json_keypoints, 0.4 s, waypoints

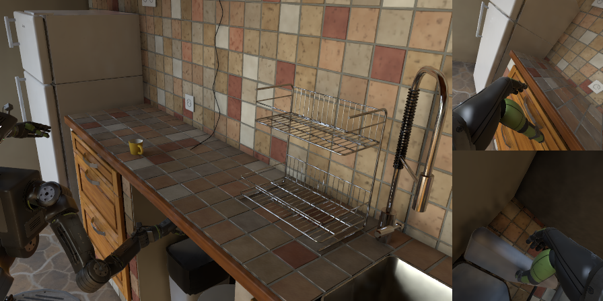R 331 -632 632, 54 -65 -54, 38 -38 84, 64, tips 15 9 125, 21 92 126, 4 85 125, -12 86 122, -27 85 110. L 432 35 980, 44 -81 -39, -87 -49 4, 96, tips 15 12 123, 21 -106 124, 4 -106 125, -13 -107 122, -28 -104 102. Camera -1077 -995 1578, 92 13 -38, 15 -99 2
{"right": {"points": [266.0, -554.1, 697.1, 314.5, -615.4, 596.9, 346.7, -647.8, 667.7], "thumb": [14.9, 9.3, 124.7], "index": [20.8, 91.6, 126.0], "middle": [3.9, 85.3, 125.3], "ring": [-12.2, 86.1, 121.9], "little": [-27.1, 85.3, 110.3]}, "left": {"points": [380.0, 131.9, 1027.4, 381.8, 6.6, 982.1, 483.0, 63.2, 978.0], "thumb": [15.0, 12.0, 123.1], "index": [21.1, -105.6, 124.2], "middle": [4.0, -106.2, 125.3], "ring": [-12.6, -106.9, 121.5], "little": [-28.2, -104.4, 102.2]}}

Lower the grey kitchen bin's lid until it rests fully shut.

{"right": {"points": [245.0, -531.0, 636.9, 296.8, -596.1, 540.8, 325.2, -626.6, 613.0], "thumb": [14.9, 7.8, 124.8], "index": [21.1, 87.9, 126.0], "middle": [3.9, 84.0, 125.3], "ring": [-12.2, 85.8, 121.9], "little": [-27.8, 87.7, 109.6]}, "left": {"points": [379.7, 132.1, 1027.4, 381.5, 6.7, 982.3, 482.7, 63.3, 978.0]}}
